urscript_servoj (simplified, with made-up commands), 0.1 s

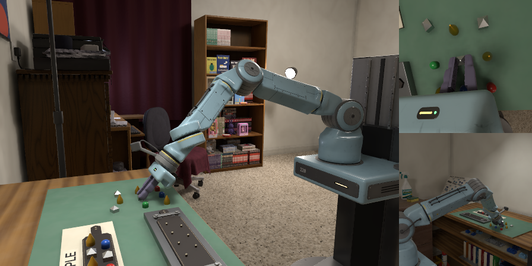R joints 14 67 38 73 -104 31 -114, 822 64 805, 68 1 -74, 0 -100 -1, 15. Torso joints 464. Base. Camera 965 822 1095, -37 -91 -17, -93 38 0
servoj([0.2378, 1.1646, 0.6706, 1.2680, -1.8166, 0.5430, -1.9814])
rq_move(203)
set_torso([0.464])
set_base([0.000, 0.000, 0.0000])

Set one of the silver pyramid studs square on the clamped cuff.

servoj([0.2377, 1.1447, 0.6778, 1.2683, -1.7799, 0.5534, -2.0179])
rq_move(255)
